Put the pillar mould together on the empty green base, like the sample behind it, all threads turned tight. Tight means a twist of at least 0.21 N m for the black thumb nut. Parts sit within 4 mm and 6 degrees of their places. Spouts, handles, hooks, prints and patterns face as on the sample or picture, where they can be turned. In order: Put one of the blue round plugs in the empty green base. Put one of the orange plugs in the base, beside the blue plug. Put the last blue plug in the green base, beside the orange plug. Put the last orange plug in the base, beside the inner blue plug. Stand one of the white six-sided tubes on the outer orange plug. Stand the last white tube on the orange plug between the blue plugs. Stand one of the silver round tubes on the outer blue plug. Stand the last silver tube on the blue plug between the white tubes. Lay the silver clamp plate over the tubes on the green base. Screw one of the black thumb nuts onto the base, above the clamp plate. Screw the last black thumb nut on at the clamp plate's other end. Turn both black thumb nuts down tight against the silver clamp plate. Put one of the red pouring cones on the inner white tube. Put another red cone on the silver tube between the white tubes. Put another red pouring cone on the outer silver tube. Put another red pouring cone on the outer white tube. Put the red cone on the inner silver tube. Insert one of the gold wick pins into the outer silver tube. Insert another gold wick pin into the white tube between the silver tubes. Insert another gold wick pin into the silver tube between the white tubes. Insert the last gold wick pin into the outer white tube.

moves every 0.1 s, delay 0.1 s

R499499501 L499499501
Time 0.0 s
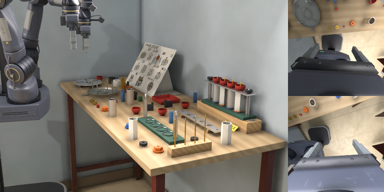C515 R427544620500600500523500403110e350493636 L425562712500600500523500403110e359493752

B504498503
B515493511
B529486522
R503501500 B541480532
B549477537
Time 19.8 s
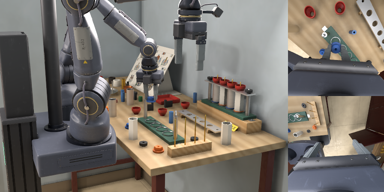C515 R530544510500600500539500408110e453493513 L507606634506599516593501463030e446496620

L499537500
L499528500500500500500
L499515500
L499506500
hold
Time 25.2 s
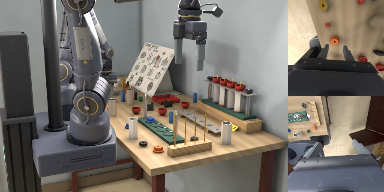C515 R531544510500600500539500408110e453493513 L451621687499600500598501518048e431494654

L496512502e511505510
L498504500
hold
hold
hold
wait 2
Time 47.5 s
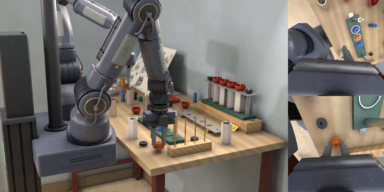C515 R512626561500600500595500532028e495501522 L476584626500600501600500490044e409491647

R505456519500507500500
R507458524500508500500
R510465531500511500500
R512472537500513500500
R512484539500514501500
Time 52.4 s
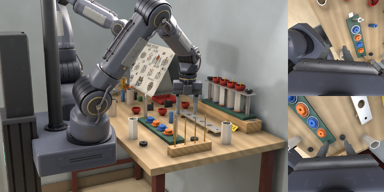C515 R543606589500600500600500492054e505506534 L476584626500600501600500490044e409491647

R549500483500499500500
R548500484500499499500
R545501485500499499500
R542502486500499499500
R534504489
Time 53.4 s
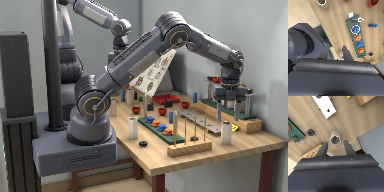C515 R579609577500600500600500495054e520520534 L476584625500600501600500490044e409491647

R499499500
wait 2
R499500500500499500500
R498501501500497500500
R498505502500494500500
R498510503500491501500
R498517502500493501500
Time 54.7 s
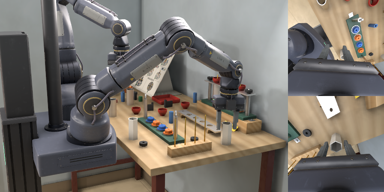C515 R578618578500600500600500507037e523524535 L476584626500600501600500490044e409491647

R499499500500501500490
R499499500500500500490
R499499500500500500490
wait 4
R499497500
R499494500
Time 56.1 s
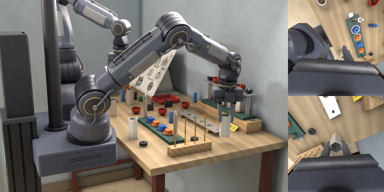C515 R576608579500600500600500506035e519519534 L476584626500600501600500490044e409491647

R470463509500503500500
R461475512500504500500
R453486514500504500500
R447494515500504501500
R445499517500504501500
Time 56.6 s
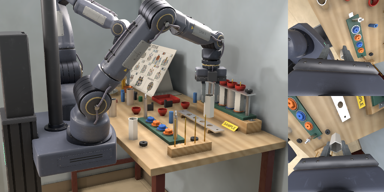C515 R559591584501600500600499500035e506507531 L475584626500600501600500490044e409491647

R448505516500504500500
R450511515500504500500
R457521512500504500500
R463529511500503501500
R473530508500502501500e508505509
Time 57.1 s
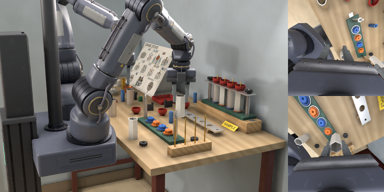C515 R531598593501600500600499492035e498501534 L475584626500600501600500490044e409491647

R481525505500502500500
R489516502
R494507501
hold
hold
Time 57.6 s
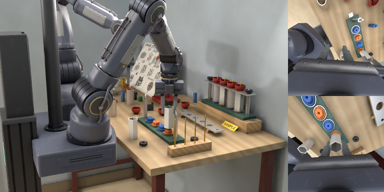C515 R524607595500600499599500490035e501503536 L475584626500600501600500490044e409491647

R500499500
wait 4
R499501500
R499502499
R499505499501500500500
R499508499
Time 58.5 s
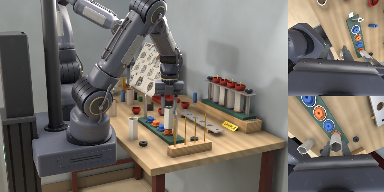C515 R524608595500600500599500490035e501503537 L475584626500600501600500490044e409491647

R499510499
R499511499
R499512499
R499516499
R499514499
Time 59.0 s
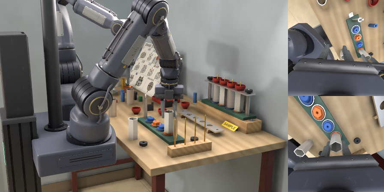C515 R524612595500600500599500490035e503504538 L475584626500600501600500490044e409491647

R499514499
hold
hold
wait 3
R499511499
R499508499
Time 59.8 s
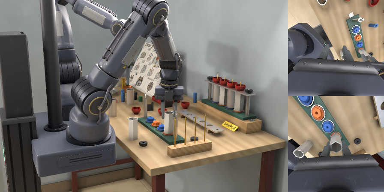C515 R524613595500600501599500490035e503505538 L475584625500600501600500490044e409491647

R499504499
R499502499499499501514
R499501499
R498501499500500500500
hold
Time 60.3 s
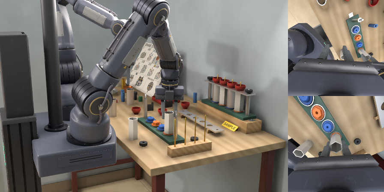C515 R524613595500600500600500490035e503505538 L476584626500600501600500490044e409491647

hold
hold
hold
hold
R499498499
R500496499 L499500500500500500510
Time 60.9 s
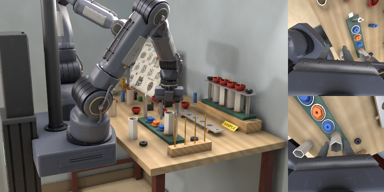C515 R524613595500600500599500490049e503504538 L475584626500600501600500490044e408491647

R499490500 L499501499
R499483500 L500502496
R500473498 L503507490500499499500
R501465494 L506512482500498499500
R504463486 L509518473500497500500
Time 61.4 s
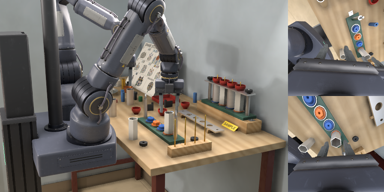C515 R524604595500600500600500490049e500502535 L477587623501600501600500491054e410491644

R507465478 L512523466500497500500e526497449
R511471468 L514527462500496500500
R513479461 L515528461499496500500
R515485455 L514528461499496500500
R516489454 L513525464499497499500
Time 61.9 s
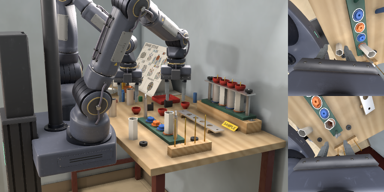C515 R529589579500600501599500490049e488498523 L484600604500600501600500498054e423490619

R515491455 L510521469499497499500
R514491457 L508516477
R512493465 L504508487
R509494474 L501503494
R504496486
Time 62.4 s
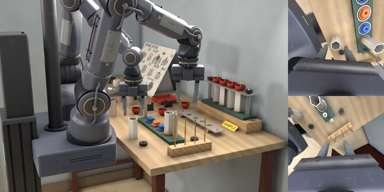C515 R537585557500600501600500490049e479496515 L488608592500600500600500501054e433495605

R501498493 L499500500500499500500
hold
hold
R499499501
hold
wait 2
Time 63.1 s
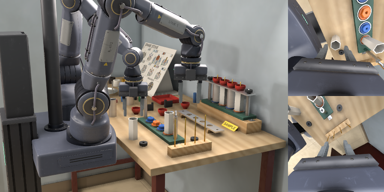C515 R538584554500600500599500490049e478496514 L488609592500600500600500502054e433495605

hold
hold
R498499501
hold
R498499501
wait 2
L499501501
L499503501
L498510501
L498516500
L498519501499500500500
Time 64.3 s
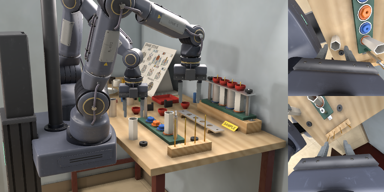C515 R538584555500600500599500490049e478496514 L488610592500600500600500502054e435496604

L498517501499500500460
L498512501500500499460
L498506500500500499460
hold
L499500501500500500460
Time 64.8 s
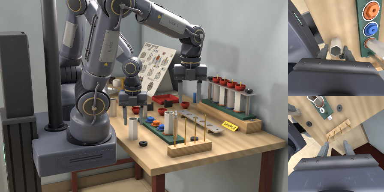C515 R538584555500600500599500490049e478496514 L488618592501600500600499502043e440498601

L499500501500500500490
L499500501500500500490
L499500500500500500490
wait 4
L499498501
L499495501
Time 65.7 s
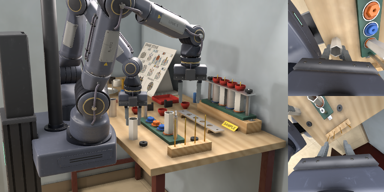C515 R538584555500600500599500490049e478496514 L488618592500600500600500502035e440498601

L500486502
L502477504500501500500
L504466507
L508457511500501500500
L511456516500502500500
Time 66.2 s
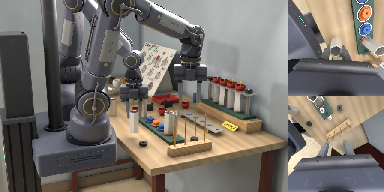C515 R538584555500600500599500490049e478496514 L490607594500600500600500501035e433494608

L515461520500503500500
L520472527500503500500
L525484532500503500500
L527498534500504500500
L527510534501504500500
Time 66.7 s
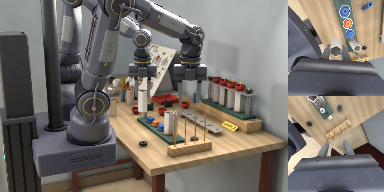C515 R538584555500600500599500490049e478496514 L499592605500600499600500496035e433492616

L523522530501504500500
L518530524500503499500
L512529517
L508524511500501499500
L504514506500501500500
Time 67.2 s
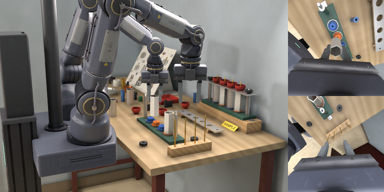C515 R538584555500600500599500490049e478496514 L511603619500600500600500491035e448497618

L501506503
hold
L499500500
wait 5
L499500501
L499502500
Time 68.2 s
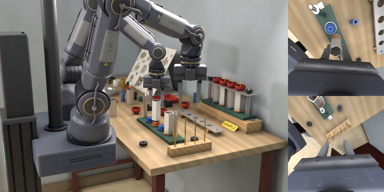C515 R538584555500600500599500490049e478496514 L512608621500600500599500490035e452499618

L499505500500499499500
L499507500
L499509501
L498512500
L498513500
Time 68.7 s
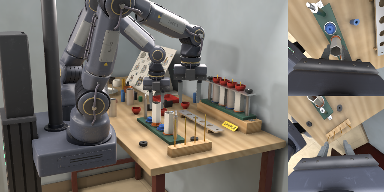C515 R538584555500600500599500490049e478496514 L512611621500600500600500490035e454500618

L498515501
L499514501
L499513501
hold
hold
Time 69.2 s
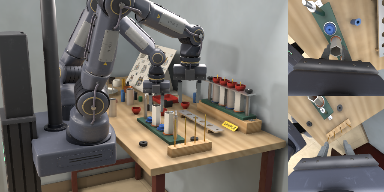C515 R538584555500600500599500490049e478496514 L512613621501600500600499490035e456500617

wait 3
L498510501
L498507501
L498504501
L499501501500500500514
hold
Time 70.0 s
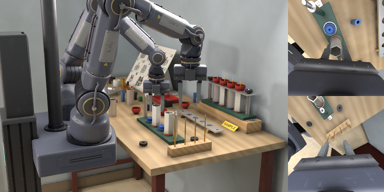C515 R538584555500600500599500490049e478496514 L512613621500600500600500490035e455500617

hold
hold
L498499500
hold
L499499500
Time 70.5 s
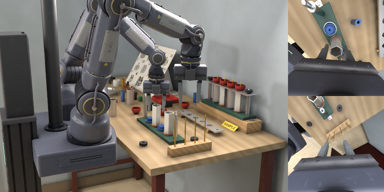C515 R538584555500600500599500490049e477496514 L512613621500600500600500490049e455500617

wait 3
L499498501
L499496501
L499488500
L498478501500500500506
L497468505e481491502
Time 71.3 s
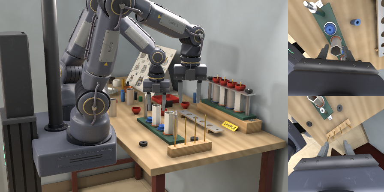C515 R538584555500600500599500490049e477496514 L512611621500600500600499490049e454500618

L495464512e478489507
L491466523
L487471536
L483480546
L482487551
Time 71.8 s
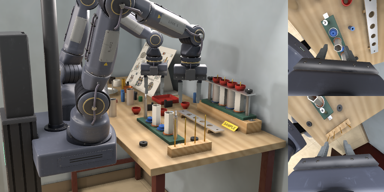C515 R538584555500600500599500490049e478496514 L508593633501600500600499490055e441493627

L481496553
L481502553
L481506554
L481507554501500500500
L480508553
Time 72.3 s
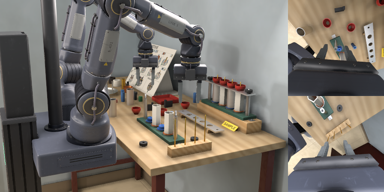C515 R538584555500600500599500490049e478496514 L499593661501600499600499490055e436492641

L480508554
L481508555
L482508553
L482508553
L481510553
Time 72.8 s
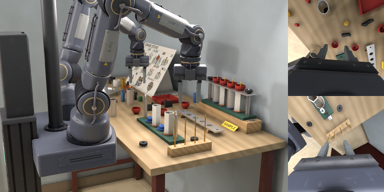C515 R538584555500600500599500490049e477496514 L490597690500600500600500490055e439495651

L482513550
L484516545501500501500
L487518534
L492518521
L495513511
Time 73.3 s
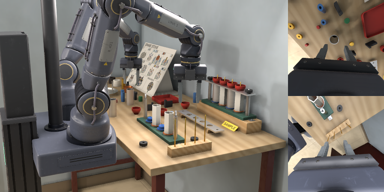C515 R538584555500600500599500490049e477496514 L482606712499600500600501490055e446501662

L498507504
hold
hold
hold
hold
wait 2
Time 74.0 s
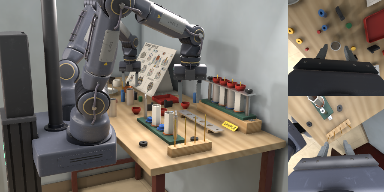C515 R538584555500600500599500490049e477496514 L481608714500600501600501490055e447502663

hold
L500499498
hold
hold
L499500500
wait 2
L499501499
L499503499
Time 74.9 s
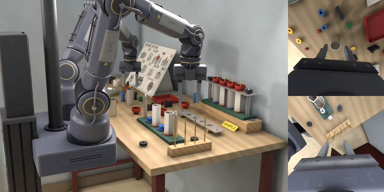C515 R538584555500600500599500490049e477496514 L482609714499600501600501490055e447502662

L498510499
L498515499499501499500
L498518500e510508505
L498517499500500499460e511508504
L499513499500500500460e508505504
